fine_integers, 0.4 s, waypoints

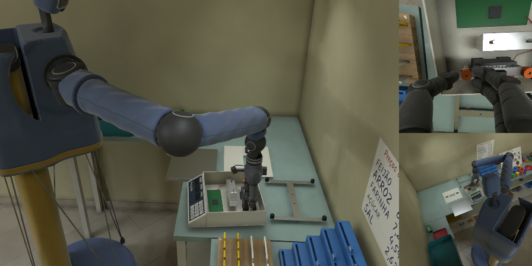R 623 -602 89, 0 0 -100, 51 86 0, 24, tips 0 -24 177, 15 23 178, -15 22 178. Base. Camera -79 -1553 1048, 39 78 -49, 89 -45 -1
62349,-60223,8929,8234,30273,-17,2444,0,-2443,17666,1517,2262,17800,-1517,2242,17800,0,0,0

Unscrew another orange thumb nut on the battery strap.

62285,-60142,8658,16601,26598,-38,2478,0,-2464,17659,1517,2253,17812,-1517,2223,17804,0,-1,-3
